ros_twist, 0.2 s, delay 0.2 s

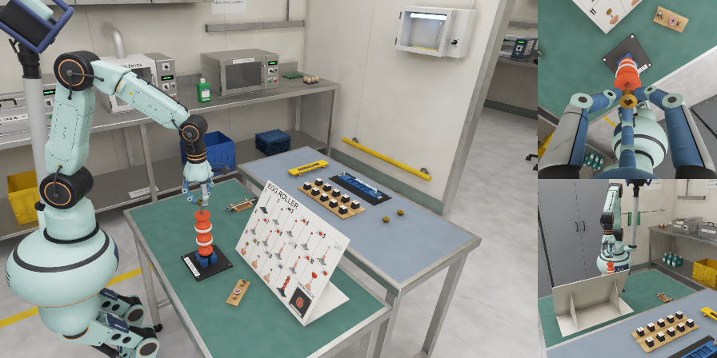R 327 -227 269, 1 -1 -100, -92 -40 0, 21, tips 0 -17 146, 16 10 146, -17 10 146. Base. Camera -50 -1179 902, 49 72 -48, 83 -56 1

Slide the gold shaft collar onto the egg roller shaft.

twist: {linear: {x: 0.001, y: -0.001, z: -0.016}, angular: {x: -0.02, y: 0.00, z: -0.04}}
gripper: {position: 0.006}
thumb: {thumb_x: 0.000, thumb_y: 0.000, thumb_z: 0.000}
index: {index_x: 0.000, index_y: 0.000, index_z: 0.000}
middle: {middle_x: 0.000, middle_y: 0.000, middle_z: 0.000}
cmd_vel: {linear: {x: 0.000, y: 0.000}, angular: {z: 0.00}}
